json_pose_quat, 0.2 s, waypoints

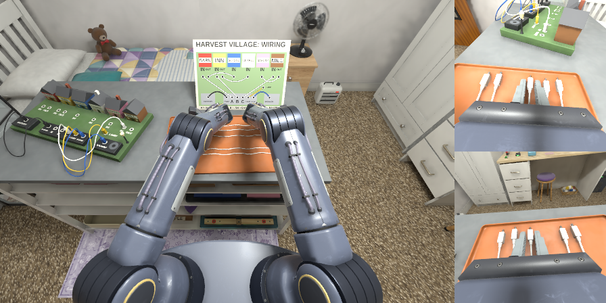R 626 -291 19, 3 -86 -52, -100 -3 0, 18. L 612 210 19, -3 86 -52, 100 3 0, 18. Base. Head 0 54. Camera 37 0 697, 58 0 -81, 0 -100 0
{"right": {"position": [0.626, -0.291, 0.019], "rotation": [0.342, 0.624, -0.607, 0.354], "gripper": 0.018}, "left": {"position": [0.612, 0.210, 0.019], "rotation": [0.353, -0.607, -0.624, -0.343], "gripper": 0.018}, "base": [0.000, 0.000, 0.000], "head": [0.000, 0.951]}

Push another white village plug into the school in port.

{"right": {"position": [0.626, -0.290, 0.017], "rotation": [0.341, 0.625, -0.608, 0.352], "gripper": 0.000}, "left": {"rotation": [0.354, -0.607, -0.624, -0.342], "gripper": 0.000}}
